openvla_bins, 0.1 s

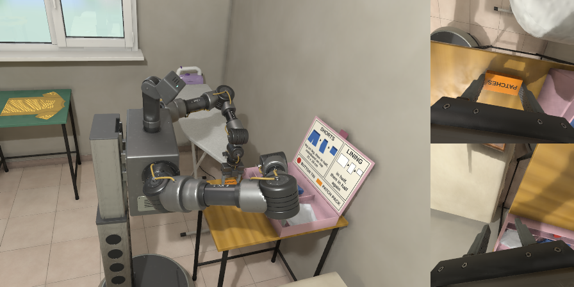R 244 295 1234, 16 79 59, -73 -31 61, 53. L 79 207 1644, -9 84 53, 96 -6 26, 69. Base. Camera 1049, 9 -84 -53

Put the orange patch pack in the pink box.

128 128 128 128 128 128 122 129 121 124 128 128 128 153 128 128 128
